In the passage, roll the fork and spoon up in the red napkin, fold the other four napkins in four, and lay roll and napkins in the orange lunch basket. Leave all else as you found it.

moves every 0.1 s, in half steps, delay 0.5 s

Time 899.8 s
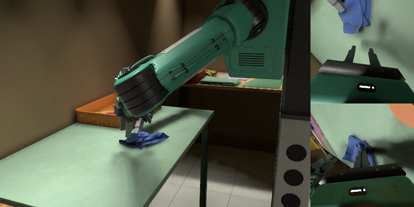C515 R479619556475572435533569564002e547543658 L472604521487596524548528417041e494539418

L515506514532504516500
L516508517533504514500
L516508517530504512500
L515508514528504511500
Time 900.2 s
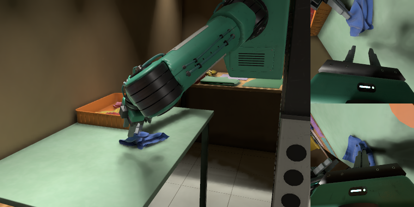C515 R479619556475572435533569564002e547543658 L475602522478587544538550422041e502537408

L513508513522504511500
L511506510516504508500
L508502506509502504500
hold
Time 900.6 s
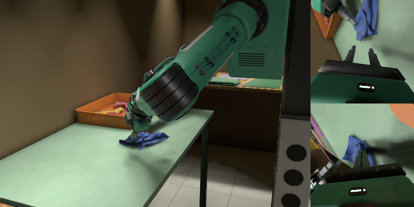C515 R479619556475572435533569564002e547543658 L477604524471573561530568433041e510538402

hold
hold
L501498503493498505500
L502498505484498510500
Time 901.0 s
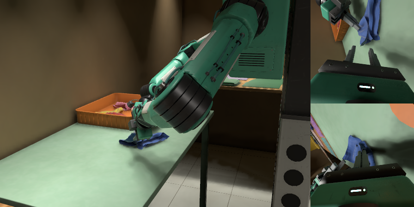C515 R479619556475572435533569564002e547543658 L480606527468558575522581446041e516543401

L503500508478498514500
L501500507472496515500
L504500506471496514500
L502498505470498516500
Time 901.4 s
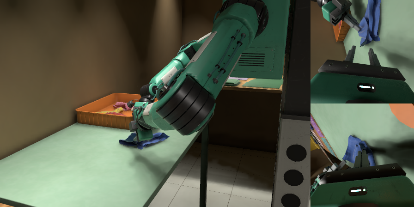C515 R479619556475572435533569564002e547543658 L480606527468556576521583448041e517544401

L504500506469498514500
L503498508470498512496
L503498508472500511500
L504498506478500509500
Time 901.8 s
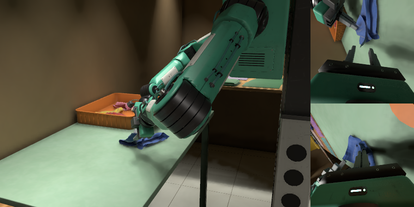C515 R479619556475572435533569564002e547543658 L480606528461564566515576436041e515547404

L502500505487500505500
L501500507492500503500
L498504508
L495508511
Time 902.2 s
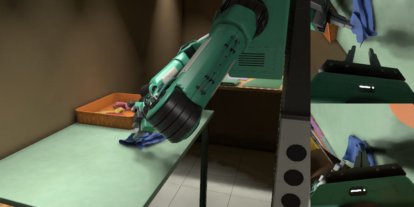C515 R479619556475572435533569564002e547543658 L480606529453572551509561421040e511552411

L490514511
L488518510
L488520510
L488520510
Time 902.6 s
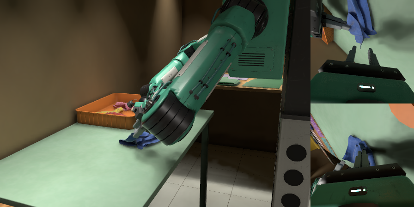C515 R479619556475572435533569564002e547543658 L480607531450575542506552415037e509556416

L491516509
L494512508
hold
hold
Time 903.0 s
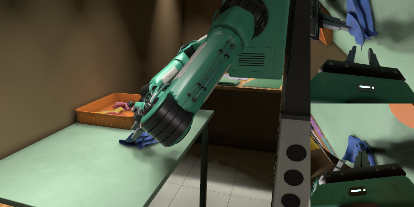C515 R479619556475572435533569564002e547543658 L478610533449576542506551414037e508558418

hold
L502500501500500500496
hold
L502498501500500500496
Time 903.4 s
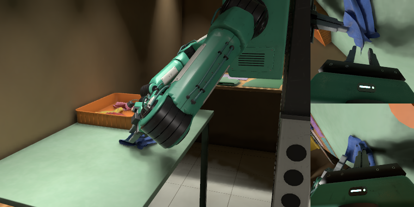C515 R479619556475572435533569564002e547543658 L475614535449576542506551414037e508560421

hold
L501498498500500500496
hold
L502498501500500500496
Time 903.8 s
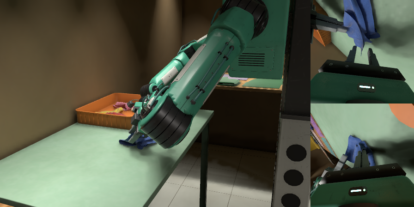C515 R479619556475572435533569564002e547543658 L475614535449576542506551414033e508560421

hold
L502498501500500500496
hold
L503498499499500502496
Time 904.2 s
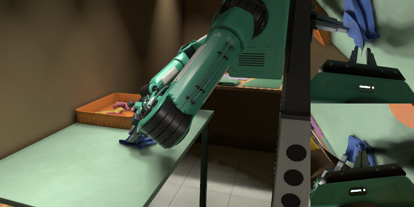C515 R479619556475572435533569564002e547543658 L475614535450576542506551414025e508560421

hold
L504498502500500500496
L502498501
L502498501500500500497
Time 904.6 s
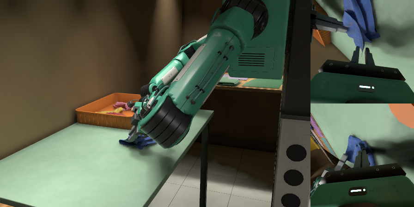C515 R479619556475572435533569564002e547543658 L475614535450576542506551414017e508560421

hold
L502498501500500500497
hold
hold
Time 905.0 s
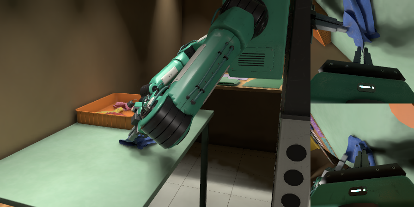C515 R479619556475572435533569564002e547543658 L475614535449576542506551414009e508560421

L503498499500500500505
hold
hold
hold
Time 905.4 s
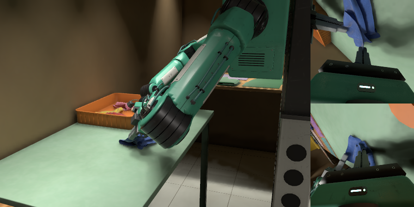C515 R479619556475572435533569564002e547543658 L475614535450576542506551414001e508560421

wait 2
R504490500 L504492500501494494500
R508482502 L508486502503488486500
R508476502 L510482503503484481500e483496512
R508476502 L511480501502482479500
R508474502 L512478499503478477500
R508472502 L512476499502476474500
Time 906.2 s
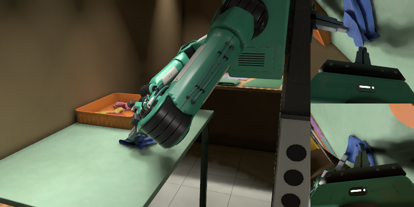C515 R479619556475572435533569564002e547543658 L475614535450576541507551414002e508560421

R509470500 L512474499501476476500
R511470501 L513474500501476476500
R511470501 L513476502501476476500
R510470503 L513476502499474475500
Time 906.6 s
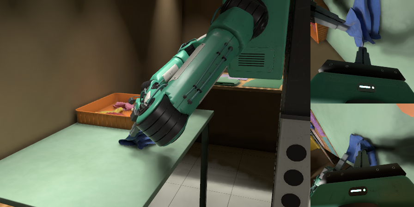C515 R481614557475572435533569564002e548541660 L477610535457582537525550417002e505559422

R510468503 L513474500498474477500
R512470504e499478511 L513474500497474479500
R514468503 L514472503495474479500
R515464505502498501500 L515470505493472479500
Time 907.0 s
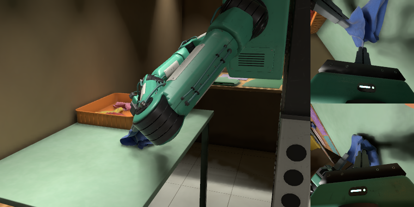C515 R482608557475572435533569564002e548538662 L479605535466589531548544424002e503559425

R516462508503500499500 L519468507493472479500
R518462509503500499500 L519468507493470479500
R518466509503500499500 L519472507492472480500
R514470507503500499500 L517476506493476483500
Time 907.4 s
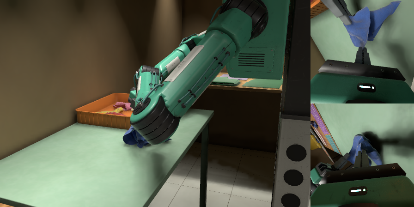C515 R484602557474572435533569564002e549534665 L481601535476594525566535433002e501561430

R509478504 L512480504494482486500e486500529
R505488498 L507490499495486488500e484488514
R498500486 L498502486495490488500e486478493
R490510471 L490508471495494491500e495478475
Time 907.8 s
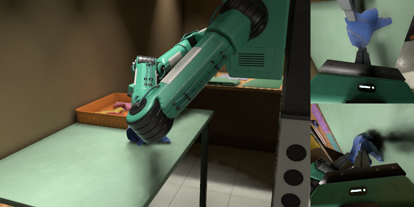C515 R487594559475573437533568566002e550529668 L485594536488598514585518450002e498563438

R483518458 L481514457497496492500e505484462
R479520452 L478520454499498493500e511486456
R480522454 L477522455
R482522460 L480522459
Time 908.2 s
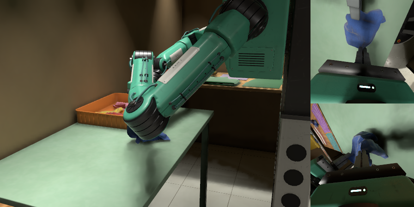C515 R488590560475574437533567566002e551526669 L487591536497600508592506461002e495563444

R484524465500500500500 L484522465
R485526468 L485524468500498500500
R484528470 L484526470
R486530471 L484528470
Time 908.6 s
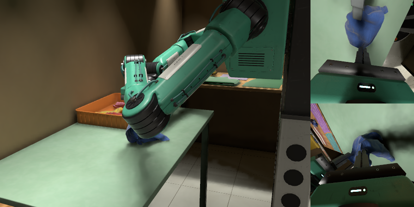C515 R484595551475574437533567566002e545530663 L482595528503600506593500463002e495559436

R486530471 L484528470
R485530472 L483526471
R483530471 L484526470
R484532470 L485528468
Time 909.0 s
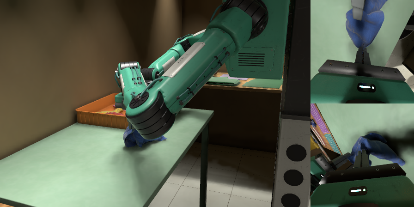C515 R480600543476574437533567566002e539534655 L478600520503600506593500464002e498557428

R483530467 L483528467499500502500
R484530465 L481528466
R484528470 L484524470
R486522478 L489518477
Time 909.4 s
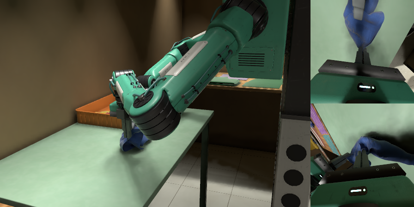C515 R476608537476574438533567567002e536539648 L474606514503600507593500464002e501555423

R495510488 L495508488
hold
L502498501
hold
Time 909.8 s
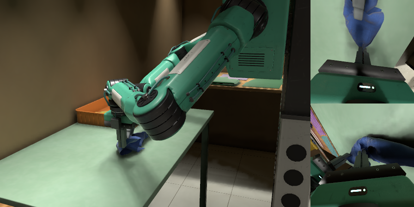C515 R472615529476574438533567567002e533544639 L470613506502600506593500464002e504553418

R503498499500500500510
R503498499500500500505
R503496499
R501496498500500500505
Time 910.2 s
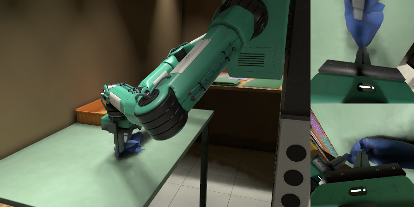C515 R470617527476574438533567567002e531546635 L468615504502600506593500464002e505552416

R502494496500500500513
R502494496
R501494498500500500518
R501496498
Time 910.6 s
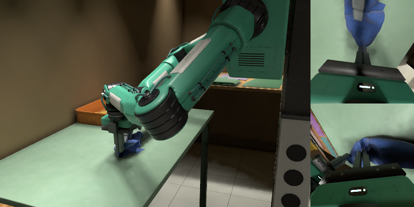C515 R470617527476574438533567567004e531546634 L468615504502600506593500464002e505552416

R501494498
R503494499
R504492502500500500504
R507490508 L503498499
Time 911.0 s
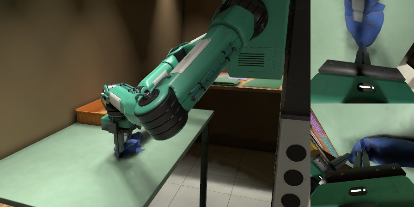C515 R470616526476574438533567567004e531545634 L468615504502600506593500464002e505552416

R509486513503502499500
R513482520504504497500 L501498498
R514480520503504495500 L500498496
R513480520504504493500 L501498494
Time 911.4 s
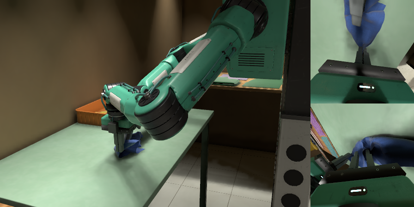C515 R469616526476574438533567567026e531545634 L468615504502600506593500464002e505552416

R512482517505506494500 L501498494
R512484512505506494500 L501498494
R510486507504506491500e491482500 L501498494
R510488503505510489500 L502498492
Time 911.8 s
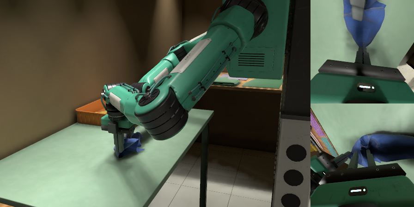C515 R471613529476576439536565567026e531543636 L468615503502600506593500464002e505552416

R511488501506514487500 L501498489
R513488500507516486500 L502498487
R513486502508518484500 L504498487
R513488502509522482500 L505498485
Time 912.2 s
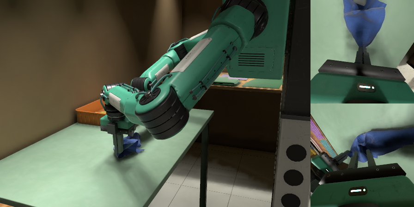C515 R473610532477579443541561568026e531540640 L468615502502600506593500464002e506552415

R513490500510526480504 L506498483
R515490501510528480500 L506498483
R515490501509528482500 L507498481
R515490501509528482500 L507498481501500498500
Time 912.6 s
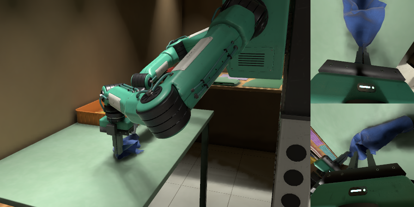C515 R475607532480583448553554566026e529537639 L467615499502600506593500464002e506550413

R515492501512530481500 L505498480
R513494500511530483500 L505500480
R513496500510530485500 L507500481
R513496502509528487500 L506500483
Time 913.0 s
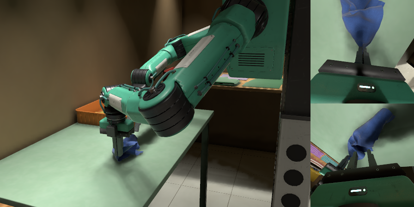C515 R478605532484590459573539556030e526534636 L468615495502600506593500464002e508548410

R513496502511528487500 L504498482
R512500499511528487500 L504498482
R509502495510530489500 L504500482
R508504493510532489500 L504500482
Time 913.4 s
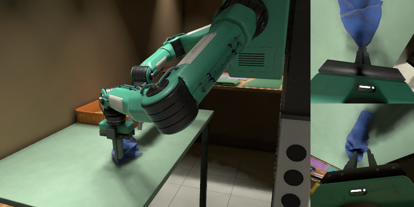C515 R480604532488594469588524540030e524533632 L469615491503600507593500464002e510545407

R508506493510532489500 L504500482
R509508491512532490500 L505498480
R509508491512532490500 L505498480
R507508490511532492500 L504500482
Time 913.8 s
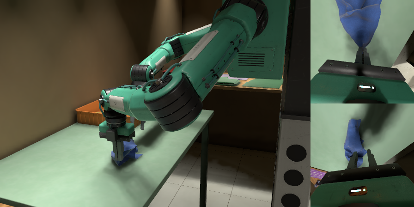C515 R482604532491597478596514524030e522532628 L470615487503600507593500464002e511543404

R505506489510530494500 L503500484
R505506489510526494500 L504500487
R506506492509524495500 L504498487
R505504494508520497500 L504498488
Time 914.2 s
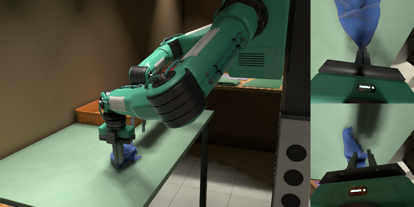C515 R483606530495599488600504498030e520533622 L470616482503600507593500464002e513540401

R504502496505516498500 L504498493
R504500497503508499500 L504498497
L503498499
hold
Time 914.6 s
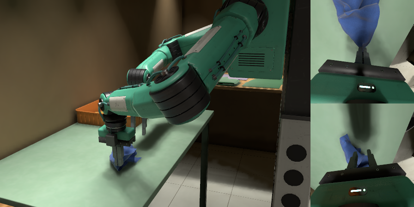C515 R484608527499600496597500476030e519534614 L471616479503600507593500464002e514537399

hold
hold
hold
L504498502
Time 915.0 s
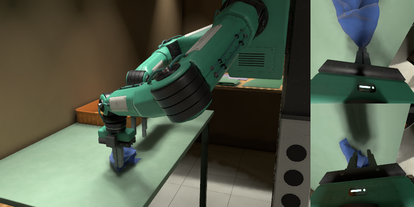C515 R484609526500600500594500467030e518535611 L471616477503600507593500464002e515536398

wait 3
R501502489500502500496 L504496502511500496500
R500504478 L502496501521500493500
R501506467500504500496 L501496498529500490500
R502508465500504500496 L503496499533500487500
R501508462500504500496 L502494501533500487500
R498510463499502502496 L502494501530500488500
R500512464499502502496 L502494501524500492500
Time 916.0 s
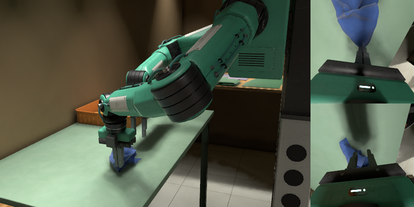C515 R484609526500600500594500467028e518535610 L471616478504599509593500464002e516535397

R502514465501502503496 L503494499515500496500
R503520466503500504496 L503496499507500499500
R504526469502500505496
R503528479502500505497
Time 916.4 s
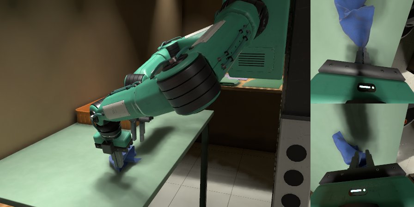C515 R483611518501600500593500464020e517537602 L471616477513594532593499463002e519530393

R504526493500500504497
R502522501
R501520503500500500497
R502516501
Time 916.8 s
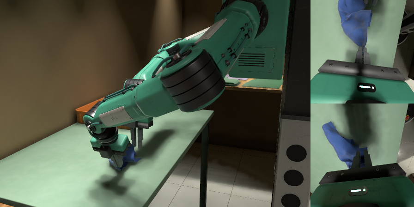C515 R483615510499600501593501463012e518539593 L471615477517589543593500463002e520529392

R504512500 L502498501
R504506502
hold
hold
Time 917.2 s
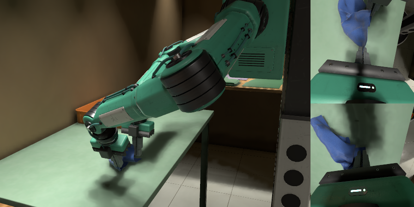C515 R483621507496600502593504463004e519541589 L471615477517588544593500463002e520529392

hold
hold
hold
R502500501
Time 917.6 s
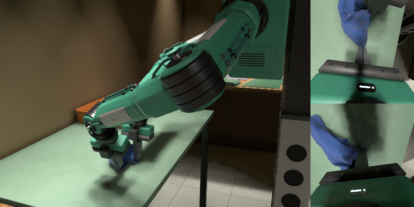C515 R483624507497600502593504464000e520543588 L471615477517588544593500463002e520529392

hold
R502500501500500500509
R499500502
R496500504499500502514
R494500504
R493500505500500500507
R494500504
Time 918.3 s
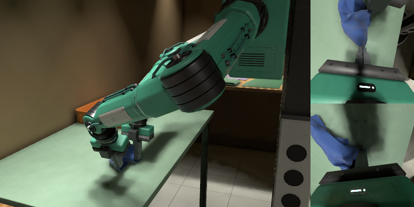C515 R483624507497600502593504463000e520543588 L471615477517588543593500463002e520529392

R494500504500500500507
R494500504
R495500506500500500507
R496500504
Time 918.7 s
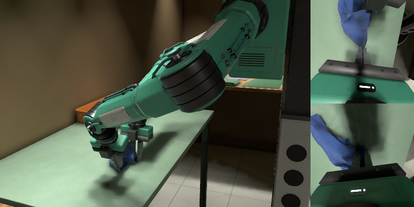C515 R482624508496600502593504463014e520543588 L471615477517588543593500463002e520529392

hold
hold
hold
hold
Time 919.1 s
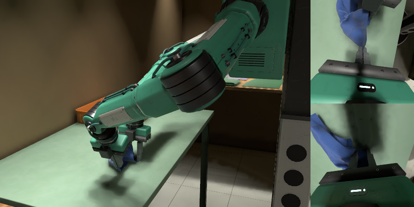C515 R480625508497600502593504463028e520543588 L471615477517588543593500463002e520529392

L497498487495500502500
L494498472489500504500
L489498463487500505500
L487500458484500505500
L486500455484498505500
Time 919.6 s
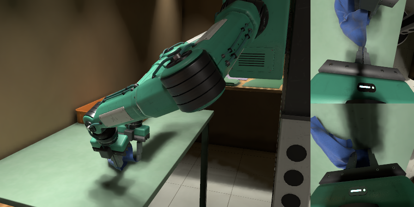C515 R479625509497600502593503463035e520543588 L471615477517588543593500463002e520529392

L489500459484498505500
L490498466487500505500
L493498474489500504500
L496498485
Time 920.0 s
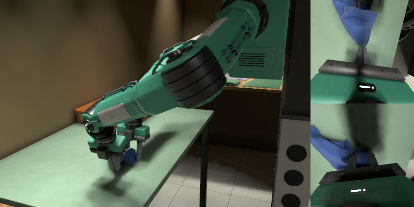C515 R479625509497600502593503464035e520543588 L469615471515592537593500463002e520527391

hold
hold
hold
hold
